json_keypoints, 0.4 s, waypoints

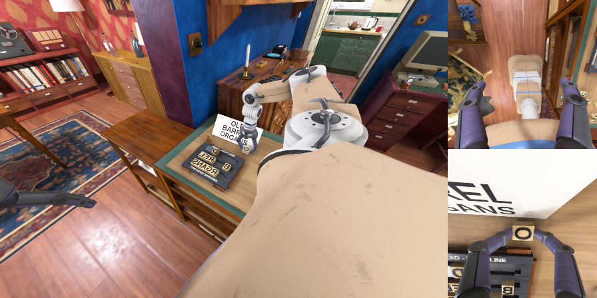R 258 -618 38, 0 0 -100, -100 -2 0, 31, tips 0 -23 146, 0 25 147. L 346 30 339, 0 0 -100, 0 -100 0, 126, tips 0 75 146, 0 -74 147. Base. Head -58 45. Camera 61 -73 610, 37 -60 -71, -85 -53 0
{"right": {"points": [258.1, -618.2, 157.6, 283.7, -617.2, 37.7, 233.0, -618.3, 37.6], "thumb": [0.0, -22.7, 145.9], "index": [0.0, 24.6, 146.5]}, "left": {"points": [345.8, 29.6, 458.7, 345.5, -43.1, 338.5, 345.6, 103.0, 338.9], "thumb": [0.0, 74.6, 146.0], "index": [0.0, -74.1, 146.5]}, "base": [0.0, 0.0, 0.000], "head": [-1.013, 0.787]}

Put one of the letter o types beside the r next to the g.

{"right": {"points": [261.1, -592.9, 198.1, 279.1, -595.4, 78.2, 243.6, -589.4, 78.1], "thumb": [0.0, -9.0, 141.0], "index": [0.0, 3.7, 139.6]}, "left": {"points": [345.6, 29.9, 458.8, 345.4, -42.9, 338.6, 345.4, 103.2, 339.0]}, "base": [-0.2, 0.0, 0.000]}
